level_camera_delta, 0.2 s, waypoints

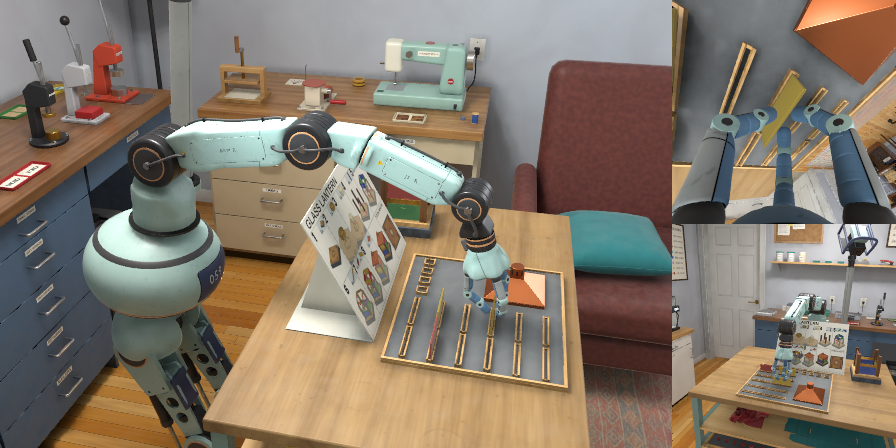R 334 867 1234, 26 96 -7, 93 -27 -24, 20, tips 0 -18 146, 16 9 147, -16 9 147. Base. Camera 1780, 0 48 88, 100 0 0

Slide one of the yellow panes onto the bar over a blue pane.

R500502500501502500499t500500500i500500500m500500500 B500500500
